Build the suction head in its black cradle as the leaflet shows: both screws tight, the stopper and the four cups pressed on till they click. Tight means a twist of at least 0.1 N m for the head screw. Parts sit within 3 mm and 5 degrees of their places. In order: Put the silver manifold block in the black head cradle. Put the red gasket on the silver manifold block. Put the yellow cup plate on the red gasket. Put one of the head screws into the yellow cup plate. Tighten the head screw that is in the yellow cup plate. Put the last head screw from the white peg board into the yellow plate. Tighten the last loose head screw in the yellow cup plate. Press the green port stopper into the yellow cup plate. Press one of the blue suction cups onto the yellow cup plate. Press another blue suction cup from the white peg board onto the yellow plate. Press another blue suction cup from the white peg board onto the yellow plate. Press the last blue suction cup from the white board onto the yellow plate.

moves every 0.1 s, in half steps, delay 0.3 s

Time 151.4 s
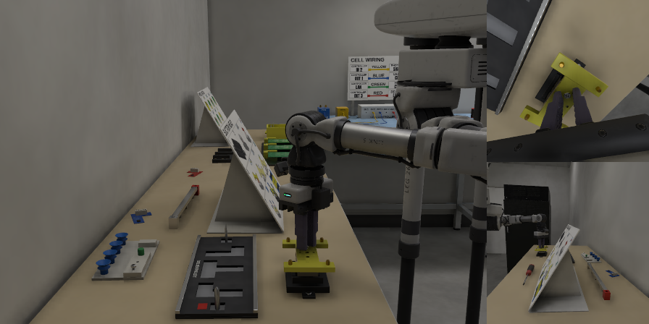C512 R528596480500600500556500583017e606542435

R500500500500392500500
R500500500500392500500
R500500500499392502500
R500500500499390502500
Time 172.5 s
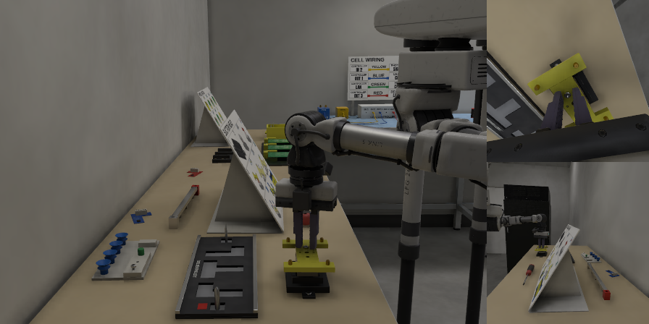C512 R527596480501600500599499484017e605545435

R500500500502394501500e502496501
R500500500500394500500
R500500500500392500500
R500500500499392502500
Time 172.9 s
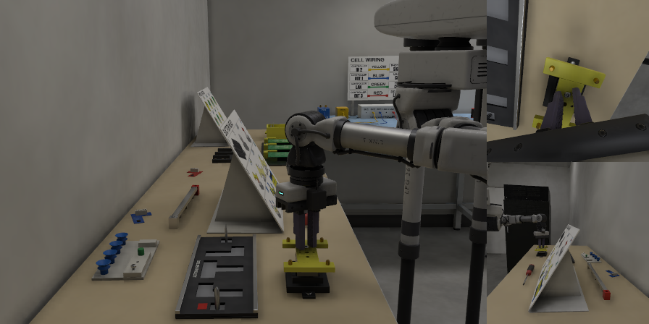C512 R527596480500600500585500553017e606543435

R500500500499392502500
R500502500500416500500
R500504500500460500500
R500504500
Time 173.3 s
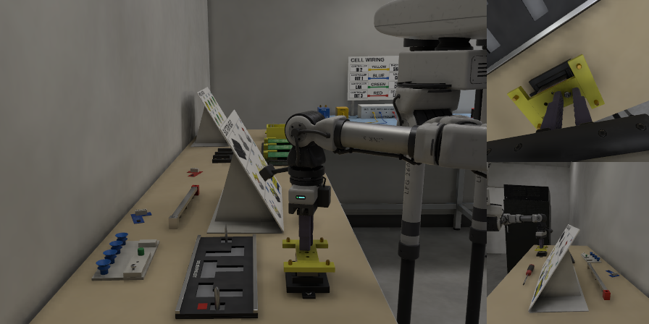C512 R527596480500600500510500599017e606539435

R500506500
hold
R500500500500500500500
hold
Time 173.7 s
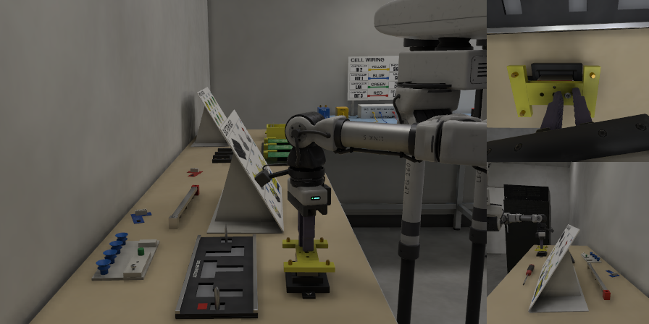C512 R527597480500600500482500598017e606539435

hold
hold
hold
hold
hold
R500500500500500500483
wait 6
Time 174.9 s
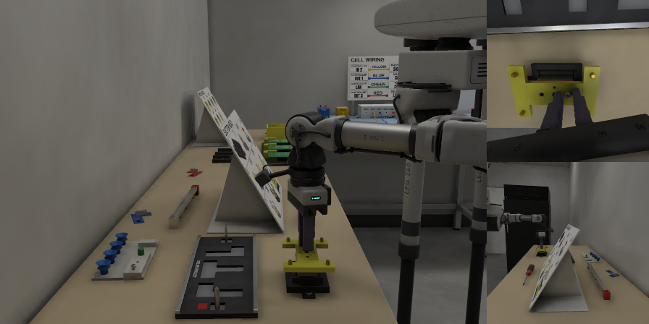C512 R527597480500600500482500598017e606539435

hold
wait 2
R500500500500542500500
R500500500500582500500
R500500500501596498500
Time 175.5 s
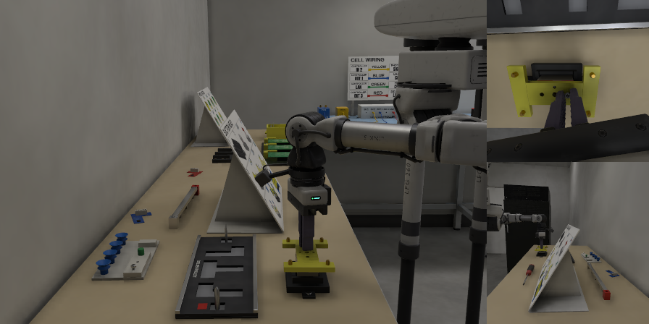C512 R527596480500600500482500598009e606539435

R500500500501596498500
R500500500500596500500
R500500500500596500500e498518499
R500500500500598500500
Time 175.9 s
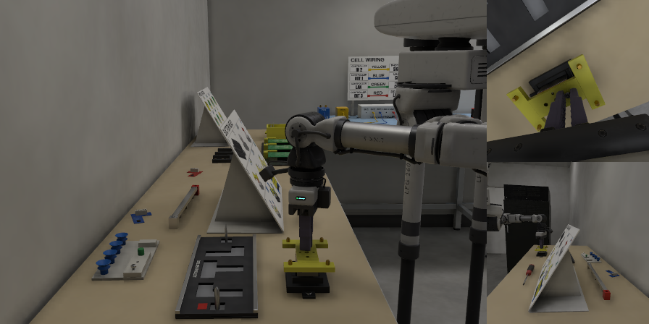C512 R527597480501600500547500588009e606540435

R499500502501598498500
R501500502500598500500
R501500502500598500500
R501500502501596498500
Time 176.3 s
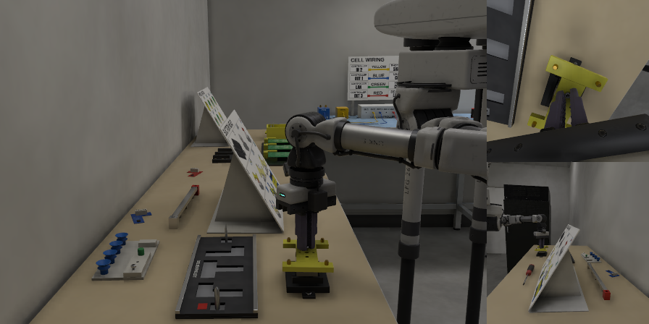C512 R527597479501600500594499534009e606543435

R501500502501596498500e496514499
R502500501501598498500
R502500501501596498500
R502500501501588498500
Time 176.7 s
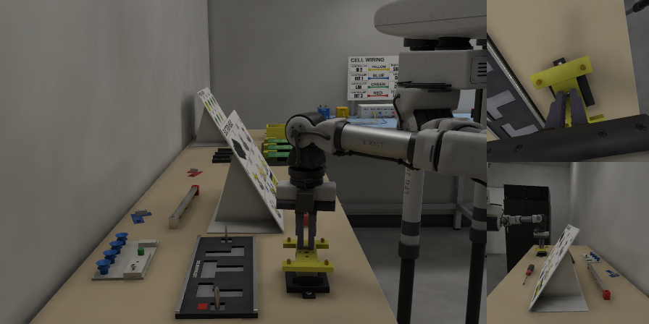C512 R527597479500600500596500472009e606544435

R501500502501578498500
R502500501501574498500
R502500501500574500500
R502500501500574500500e498512501
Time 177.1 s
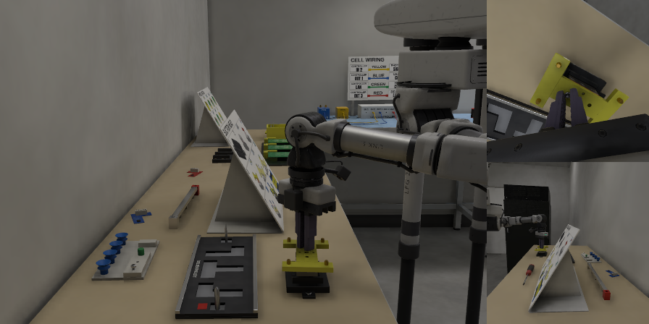C512 R527597479500600500551500414009e605547435

R502500501499574498500
R502500501499574498500
R502500501500568500514
R502500501500542500507
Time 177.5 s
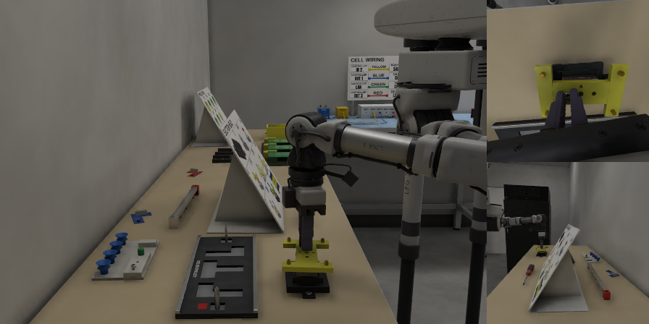C512 R527597480500600500498500400010e605548435

hold
hold
hold
hold
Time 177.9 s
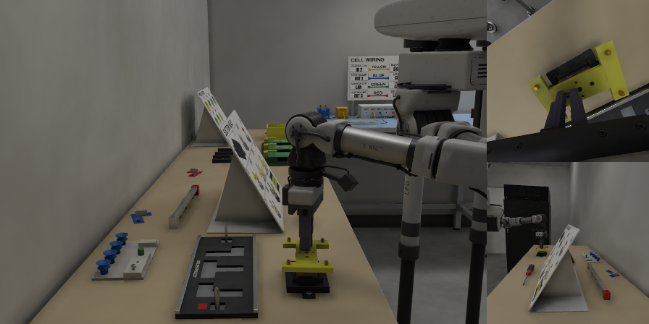C512 R527597479500600500466500406010e605549435

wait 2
R500488500500502500500
R500478500500494500500
R500484500500454500500
R500494500500412500500
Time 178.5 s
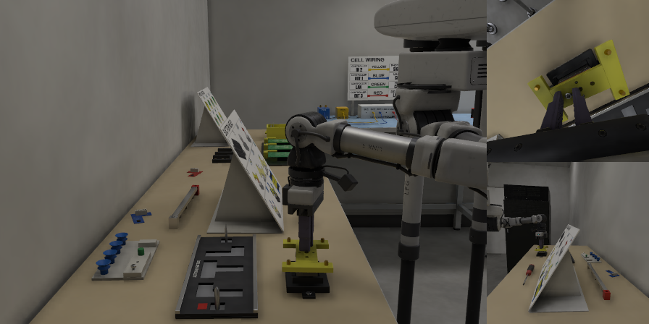C512 R528596480500600500466500406016e605548435

R498500499500394500500
R500500500499392502500e504494499
R500500500499390502500
R500500500502390501500
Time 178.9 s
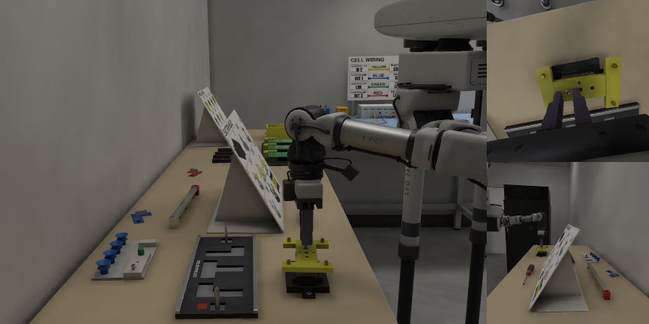C512 R527593480501600500519499402016e605545435

R500500500502390501500
R500500500500390500500
R500500500500390500500
R500500500499390502500
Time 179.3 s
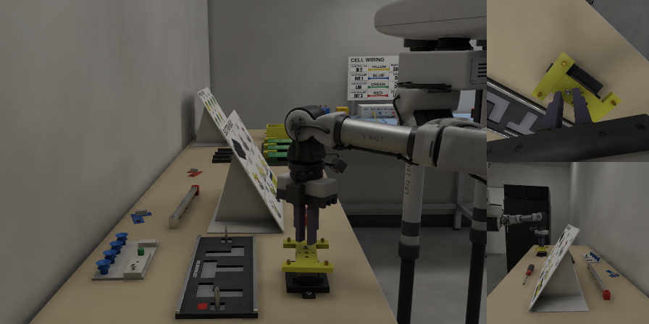C512 R527593480501600500585500448016e606542435

R500500500499390502500
R500500500500390500500e500492500
R500500500500390500500
R500500500499392502500
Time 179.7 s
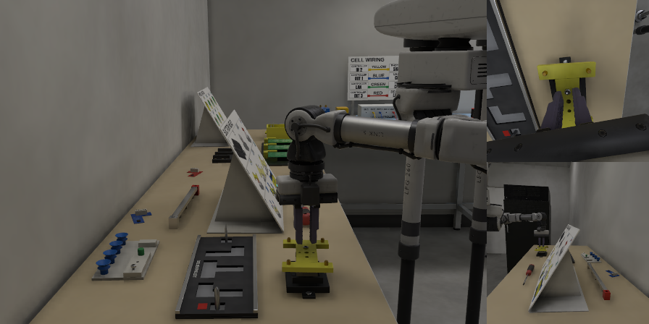C512 R527593480500600500598500518016e606539435

R500500500499392502500
R500496500500398500500
R498480499500432500500
R491466502500470500500
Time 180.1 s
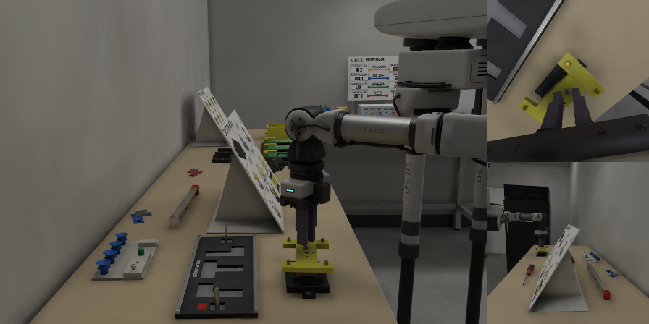C512 R527593480500600500545500589016e606535435

R470472502500482500500
R445486503500480500500
R422494505500474500500
R410498504499468502511
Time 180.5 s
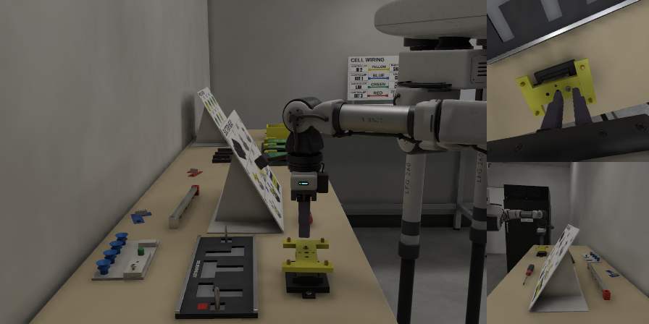C512 R526589480501600500513500599016e605531436

R401500504499464502500
R396500507499464502500
R395500506499466502500
R395500506499466502500
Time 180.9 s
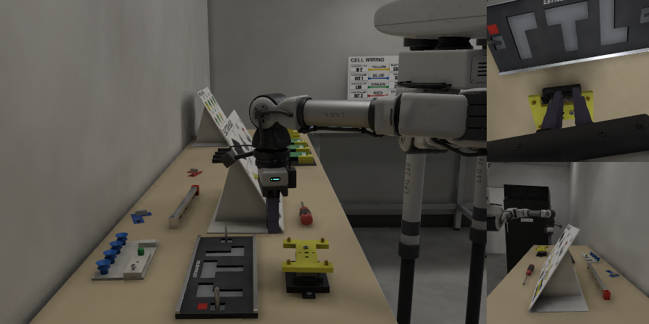C512 R509588480501600500492500600016e590528437

R395500506499464502500
R395500506499464502500
R395500504499464502500
R395500504499464502500
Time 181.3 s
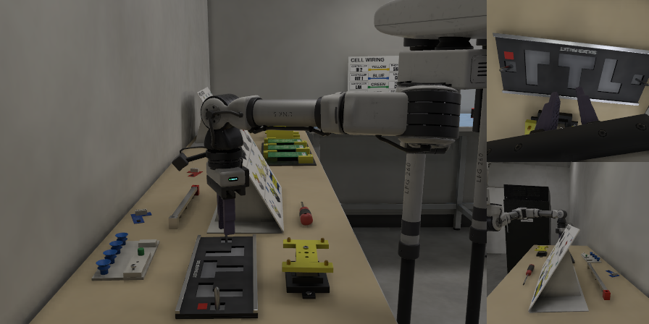C512 R483588482501600500462501593027e564527444

R395500504499466502500
R397502505499466502500
R408506503499466502500
R422514503499466502500
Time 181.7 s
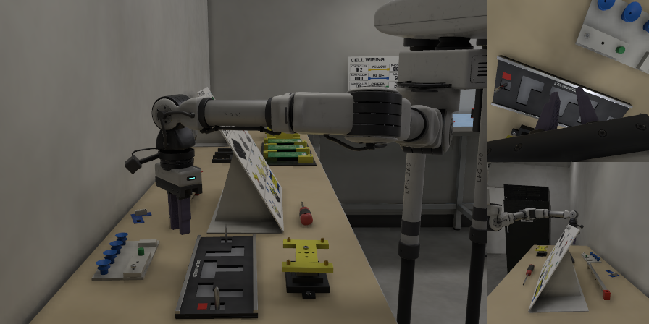C512 R460587483501600500439501579027e546528455

R446536502499470502500
R465554501499474502500
R482552499499480502500
R494540498499486502500
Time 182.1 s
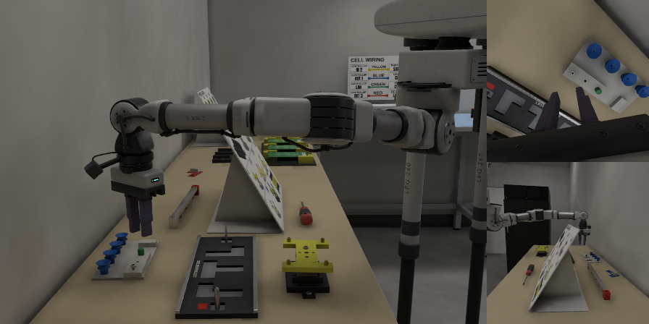C512 R443591484501600500421501562027e532532467

R500522500500492500500
hold
hold
hold
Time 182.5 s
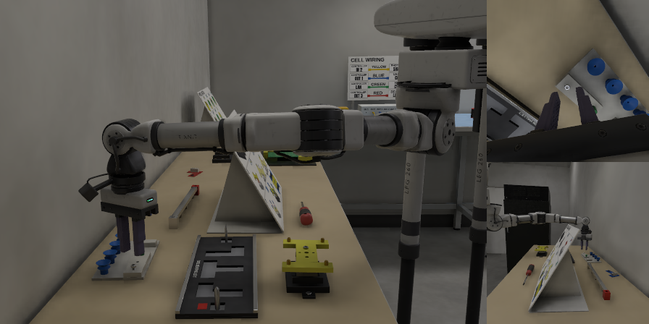C512 R441600483500600500415500552027e530536468

R501514498499500502492
R501528498
R501532498
R500526500
R500516500
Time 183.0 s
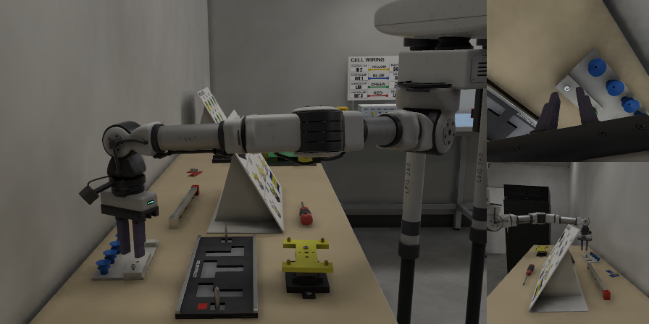C512 R441602483500600500414500552027e530538468

hold
hold
R500500500500500500480
hold
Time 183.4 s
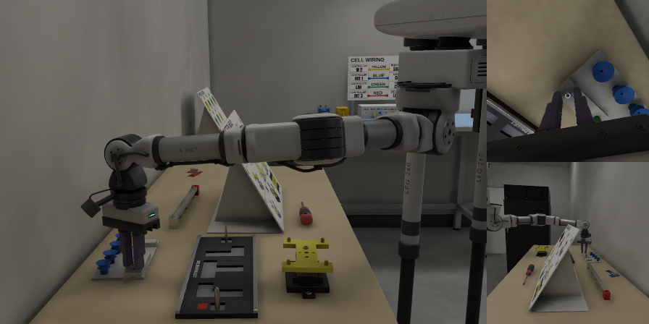C512 R441607483500600500415500552019e530540468

hold
hold
R499496502
R499478502
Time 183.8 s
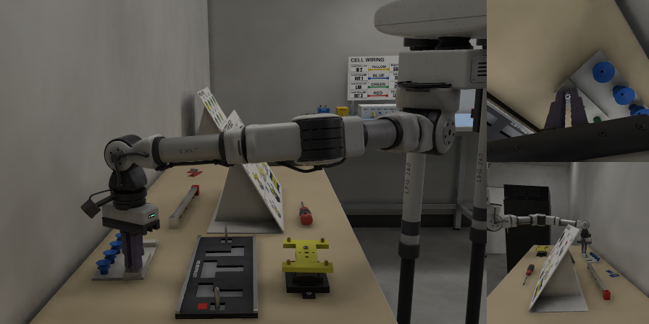C512 R441607483500600500415500552009e530540468

R500458500
R502432501500494500500
R506418500500486500500
R533426495500478500500
R561446488500472500500
